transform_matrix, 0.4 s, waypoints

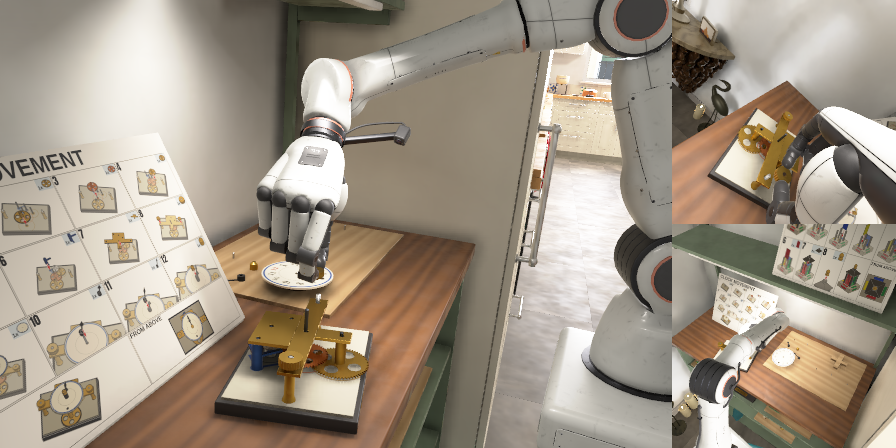R 515 288 94, 1 8 -100, -27 96 8, 9, tips 24 44 154, 25 87 157, 9 63 92, -14 60 82, -31 59 74. Camera 185 930 390, 40 -87 -29, -90 -44 7
matrix: -0.964 -0.267 0.012 0.515 -0.265 0.961 0.081 0.288 -0.034 0.075 -0.997 0.094; gripper: 0.009; thumb: 0.024 0.044 0.154; index: 0.025 0.087 0.157; middle: 0.009 0.063 0.092; ring: -0.014 0.060 0.082; little: -0.031 0.059 0.074

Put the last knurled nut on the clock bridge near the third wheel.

matrix: -0.949 -0.315 -0.015 0.506 -0.315 0.945 0.082 0.293 -0.012 0.083 -0.996 0.080; gripper: 0.000; thumb: 0.024 0.047 0.153; index: 0.026 0.083 0.155; ring: -0.015 0.060 0.082; little: -0.030 0.059 0.074
